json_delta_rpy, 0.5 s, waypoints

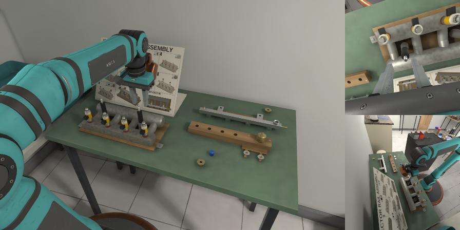R 404 229 158, 0 0 -100, -47 88 0, 37. Camera 50 -420 671, 48 62 -62, 78 -63 -3

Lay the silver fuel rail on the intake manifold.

{"arm": {"position": {"x": 133.0, "y": -83.0, "z": -24.8}, "rotation": {"roll": 0.2, "pitch": 0.3, "yaw": -33.5}}}
